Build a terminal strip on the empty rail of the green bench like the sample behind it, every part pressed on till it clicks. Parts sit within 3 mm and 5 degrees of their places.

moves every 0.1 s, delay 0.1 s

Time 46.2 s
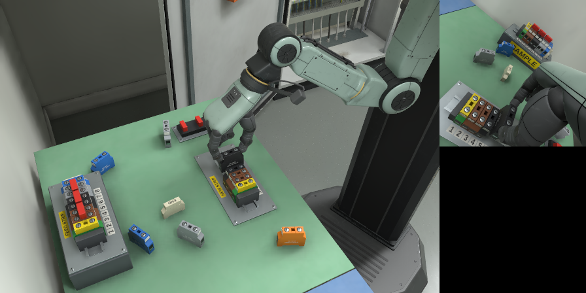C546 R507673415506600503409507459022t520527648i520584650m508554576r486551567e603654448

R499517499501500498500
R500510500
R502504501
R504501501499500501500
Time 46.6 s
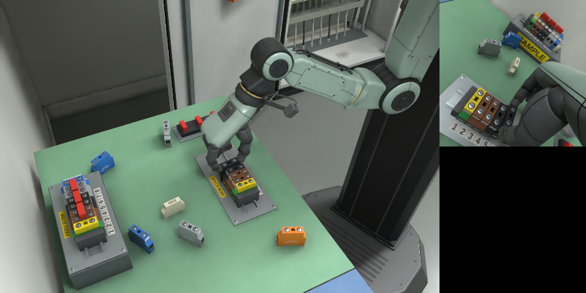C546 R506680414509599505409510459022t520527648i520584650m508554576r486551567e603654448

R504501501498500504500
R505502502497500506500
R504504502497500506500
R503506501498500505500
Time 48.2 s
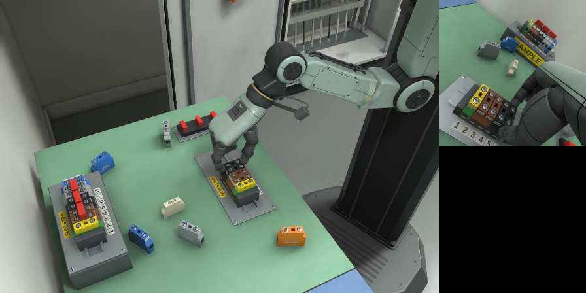C546 R508681415499600500409499459023t520527648i520584650m508554576r486551567e613654450

R500497500t501514497i502486497
R500498500t500505499i500495499
R500499500t500501500i500501500
R500498500t500501500
R500495500t500500499i500501500
R500489500
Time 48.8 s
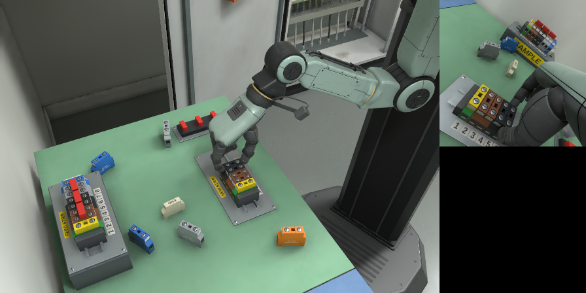C546 R508681415499600500409499459025t519525649i520586650m508554576r486552567e612654450

R500483499500501500500t500498500i500503500
R496484493500505500500t500493500i500506500m500499504r500499503
R492489485500509499500t500491501i500509500m500499507r500499506
R488494478500513499500t500494500i500505500m500500507r500499506
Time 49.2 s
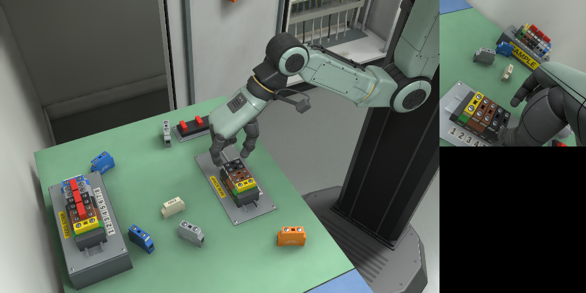C546 R507675413499600500408499462029t519523648i520589650m508554577r486551568e609654449

R485497473500517500500m500500507r500499507
R485499471500518500500m500500506r500499506
R485500471500518500500m500499505r500498505
R485501471500518500500
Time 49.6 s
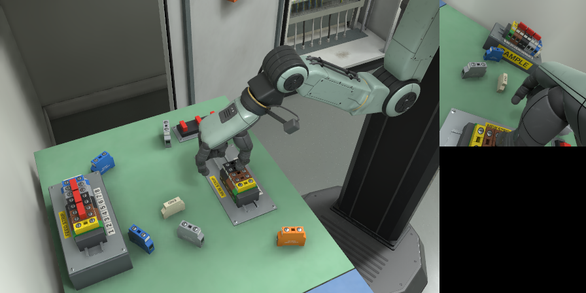C546 R500673401500600500401500488037t519517648i520594650m508553587r486549578e598653442

R485502471500518500500
R484503471500517500500
R484503471500517500500m500500501
R484503471500518501500
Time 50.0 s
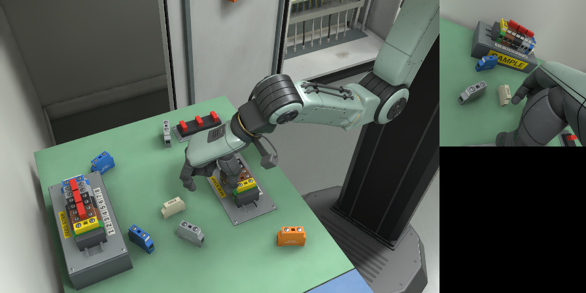C546 R493674388500600500401500516037t519517648i520594650m508552589r486548579e587649431

R485504472500518501500
R486504474500516500500
R488503477499514500500
R492502484499510500500
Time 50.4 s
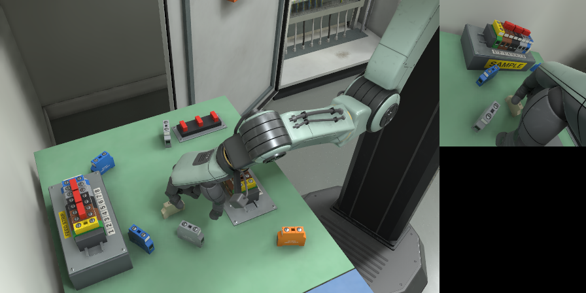C546 R487676377500600501408500539037t519517648i520594650m508552590r486548579e580644422

R496502491500505500500
R498501497500502500500
hold
R500499500
